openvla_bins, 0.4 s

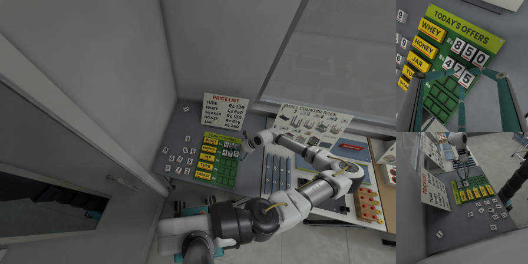R 245 141 1161, -31 37 88, 92 35 18, 44, tips 0 -28 200, 25 14 200, -25 14 200. Base. Camera 1154, -1 -46 -89

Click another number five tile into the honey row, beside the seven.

128 129 129 128 128 128 42 128 128 128 127 128 127 128 128 128 128 128 128
